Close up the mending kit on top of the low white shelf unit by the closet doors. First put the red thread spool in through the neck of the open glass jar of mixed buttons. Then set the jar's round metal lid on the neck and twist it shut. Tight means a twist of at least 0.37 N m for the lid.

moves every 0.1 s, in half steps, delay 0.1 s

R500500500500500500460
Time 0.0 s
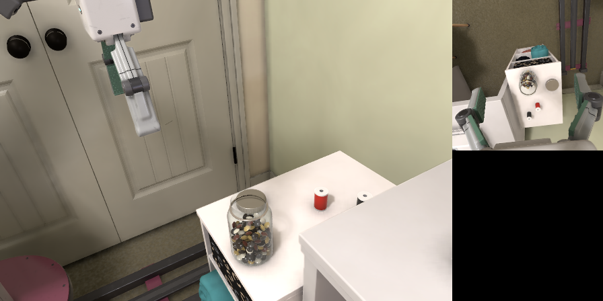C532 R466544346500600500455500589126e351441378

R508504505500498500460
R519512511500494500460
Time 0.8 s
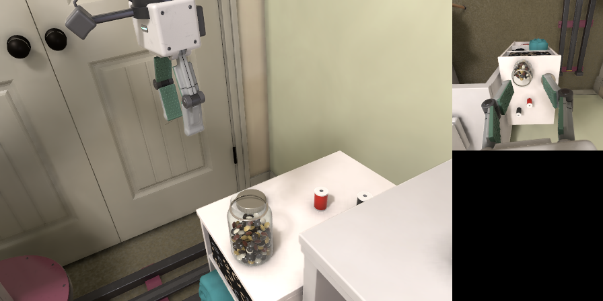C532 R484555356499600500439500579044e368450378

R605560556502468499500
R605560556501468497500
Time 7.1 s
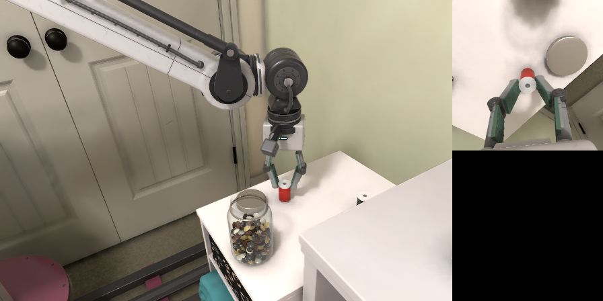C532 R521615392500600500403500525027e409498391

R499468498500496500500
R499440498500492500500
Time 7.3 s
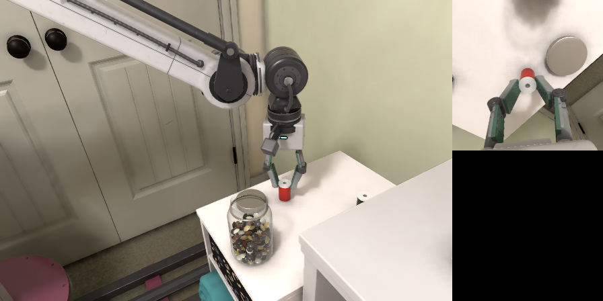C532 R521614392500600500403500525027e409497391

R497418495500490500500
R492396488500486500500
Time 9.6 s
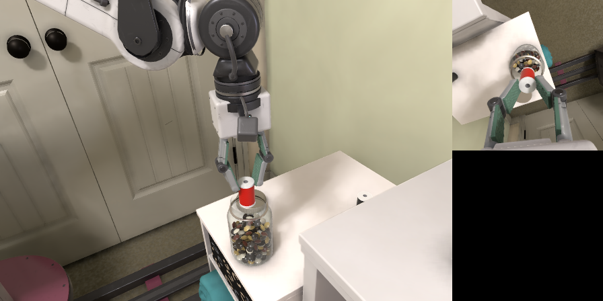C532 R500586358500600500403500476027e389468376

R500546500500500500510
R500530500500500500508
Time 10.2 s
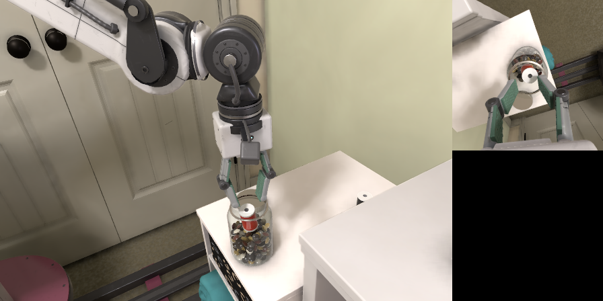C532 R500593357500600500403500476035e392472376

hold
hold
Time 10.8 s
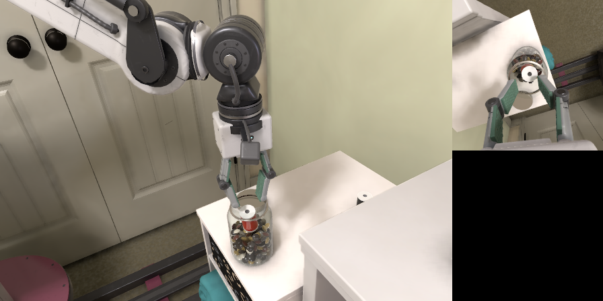C532 R500593357500600500403500476035e392472376

R500454538500486500500
R501450568500474500540
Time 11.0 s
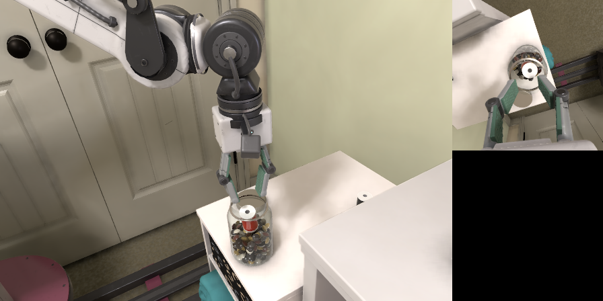C532 R500589360500600500404500473035e391470377

R504462599500462500540
R504484618500456500540
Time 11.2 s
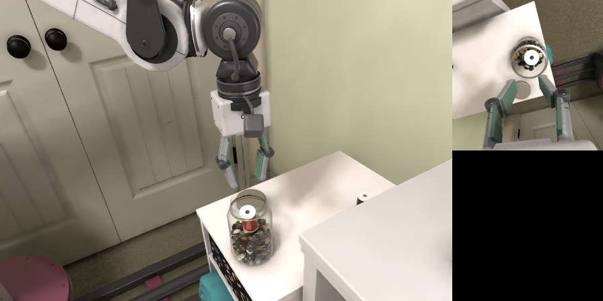C532 R500585367500600500407500463048e389468381

R505520620500454500536
R504554611500454500500
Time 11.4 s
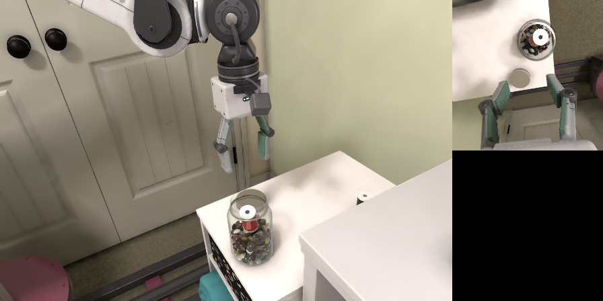C532 R501585378500600500413499451076e389468385

R503588586502462499500
R501608561502472499500
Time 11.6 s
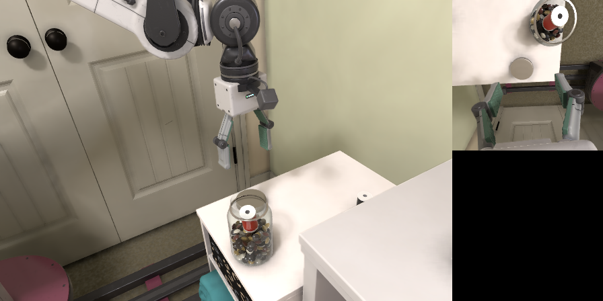C532 R501592386500600499420499440084e392470389

R500616533502480499500
R499610517500486500500
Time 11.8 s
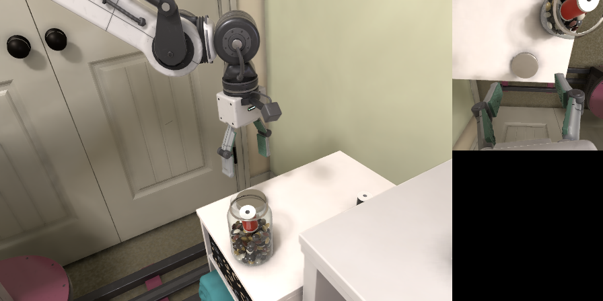C532 R501599389500600500423500436084e394473390

R500588507
R499564503
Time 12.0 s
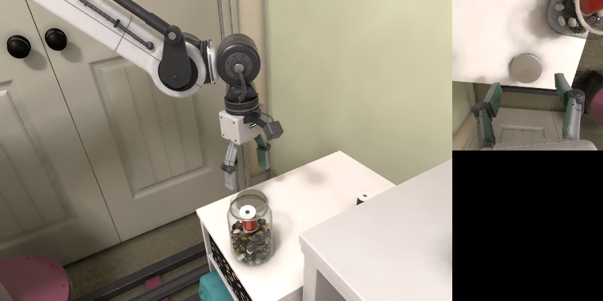C532 R501611391500600500426500433084e399480391

R500536500
hold
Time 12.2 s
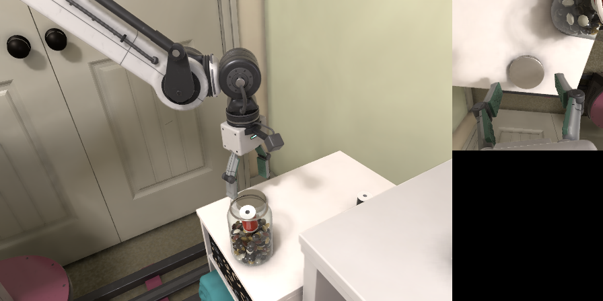C532 R501615391500600500426500432084e401482391

hold
hold
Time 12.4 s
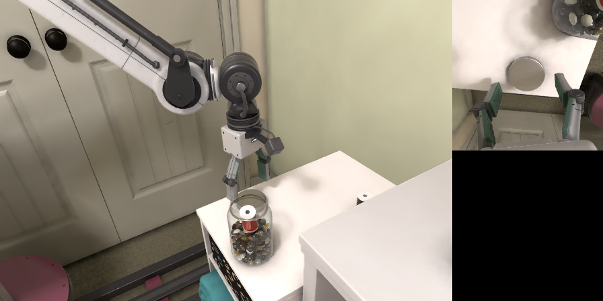C532 R501615391500600500426500432084e401482391

hold
hold
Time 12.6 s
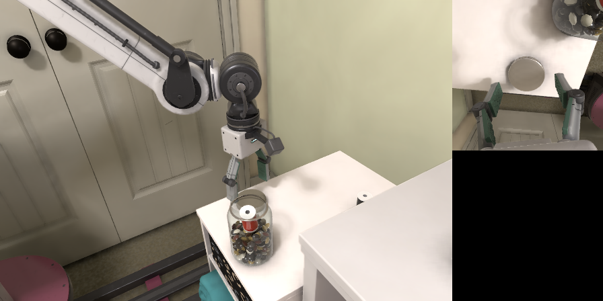C532 R501615391500600500426500433084e401482391

hold
hold
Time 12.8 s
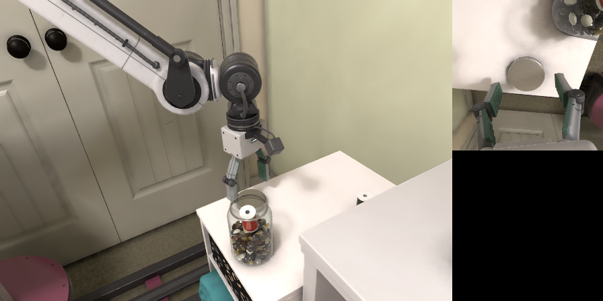C532 R501615391500600500426500433084e401482391

hold
R500512500
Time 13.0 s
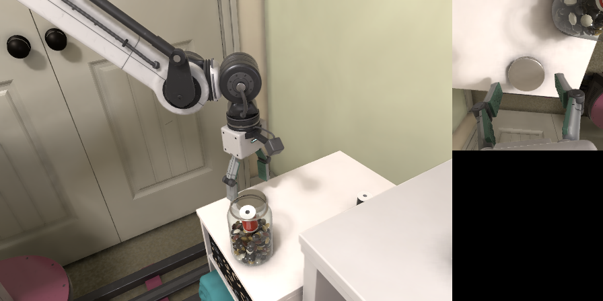C532 R501615391500600500426500433084e401482391

R503524501
R503536501
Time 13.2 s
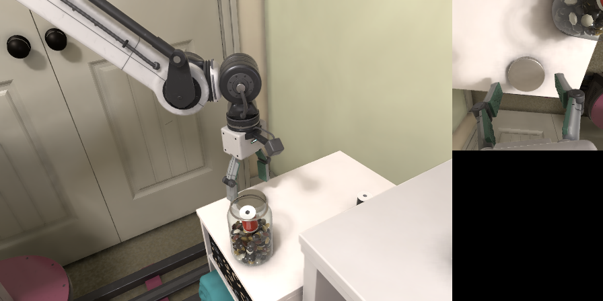C532 R501616391500600500426500433084e401483391

R503538501
R500536500
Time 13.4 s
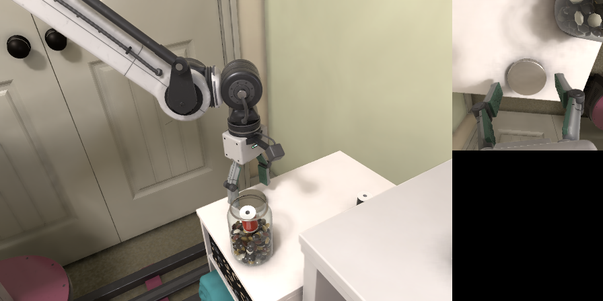C532 R501619391500600500426500433084e402484391

R500530500
R500520500
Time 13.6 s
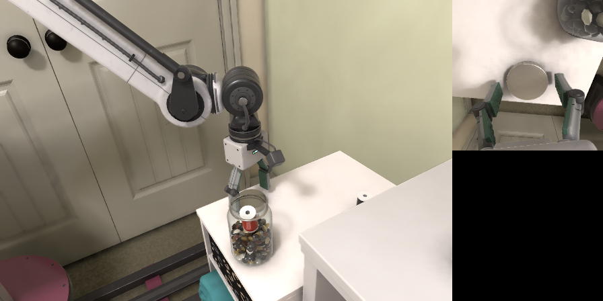C532 R501623391500600500426500433084e404487391

hold
R500504500
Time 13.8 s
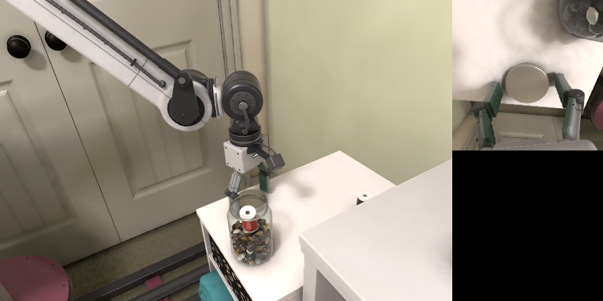C532 R501624391500600500426500433084e404488391

R500500500500498500469
R500500500
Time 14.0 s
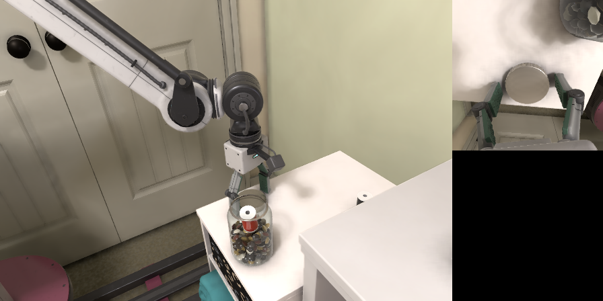C532 R501624391500600500426500433084e404488391

hold
hold
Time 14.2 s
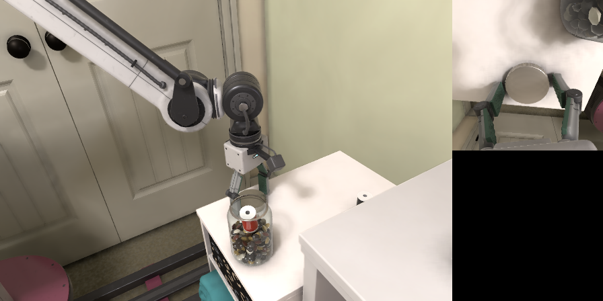C532 R501624391500600500427500432066e404488391

hold
hold
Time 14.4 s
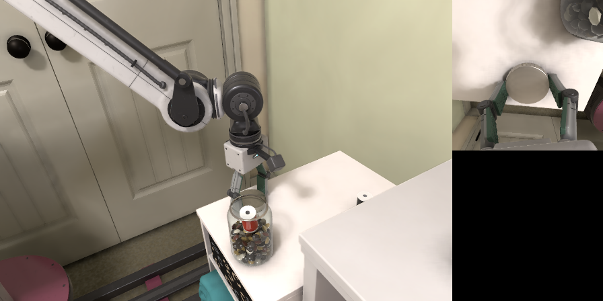C532 R501624391500600500427500432066e404488391

hold
hold
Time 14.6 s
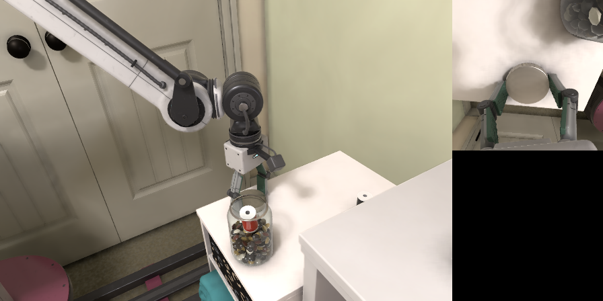C532 R501624391500600500427500432066e404488391

hold
hold
